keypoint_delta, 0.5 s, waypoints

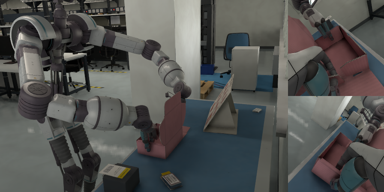R -9 664 1227, 3 100 4, 39 -5 92, 8, tips 22 40 153, 24 79 154, 8 56 90. L 131 680 1416, 0 100 1, 43 0 90, 0, tips 22 -46 132, 28 -64 135, 9 -56 78. Base. Camera 714, -2 30 95, 100 6 0

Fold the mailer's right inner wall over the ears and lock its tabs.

R494505484514499534508495520t501512497i501492498m500501493 L501505501499501500499501500t503483492i503515490m500501501 B500500500
